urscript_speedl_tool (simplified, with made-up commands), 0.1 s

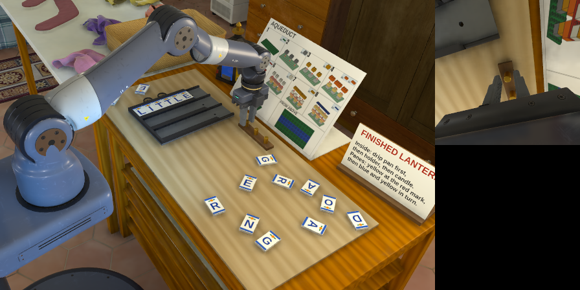R 148 835 1145, -1 100 -1, 79 1 61, 26. Base. Camera 878, 4 64 77, 100 -6 0

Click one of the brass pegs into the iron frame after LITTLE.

speedl(in_tool([-0.004, 0.001, 0.003, 0.00, 0.00, 0.00]), a=5)
rq_move(255)
set_base([0.000, 0.000, 0.00])
